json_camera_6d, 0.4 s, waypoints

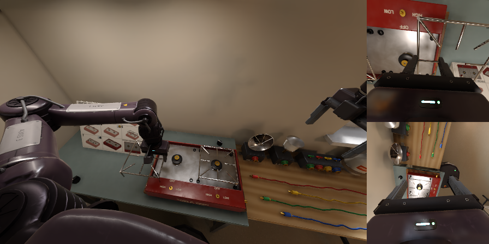R 411 39 354, 0 71 70, 8 70 -71, 110. L -118 175 599, 1 71 71, -99 -10 11, 55. Base. Camera 694, 0 -71 -70
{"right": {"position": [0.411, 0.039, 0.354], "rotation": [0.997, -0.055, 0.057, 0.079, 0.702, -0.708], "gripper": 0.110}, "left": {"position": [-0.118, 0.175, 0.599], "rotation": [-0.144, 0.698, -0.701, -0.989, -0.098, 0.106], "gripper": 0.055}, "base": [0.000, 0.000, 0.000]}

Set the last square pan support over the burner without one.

{"right": {"position": [0.412, 0.039, 0.354], "rotation": [0.997, -0.054, 0.059, 0.079, 0.701, -0.708], "gripper": 0.110}, "left": {"position": [-0.005, 0.163, 0.612], "rotation": [-0.096, 0.702, -0.706, -0.995, -0.065, 0.071], "gripper": 0.043}, "base": [0.000, 0.000, 0.000]}
